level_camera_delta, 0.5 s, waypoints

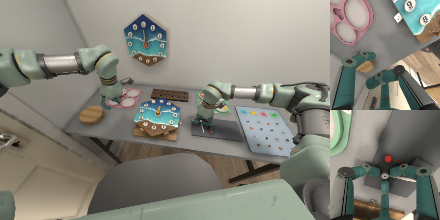R 215 548 376, 0 100 0, -24 0 -97, 25, tips 0 -21 132, 18 10 132, -18 10 132. L -248 404 384, -18 98 7, 91 19 -36, 46, tips 0 -29 102, 28 -16 147, -28 -16 147. Base. Camera 555, 0 76 65, 100 0 0

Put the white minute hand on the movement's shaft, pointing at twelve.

R500501500500500500490t500506500i496498500m504498500 L500500500500500500499t500500500i500500500m500499500 B500500500
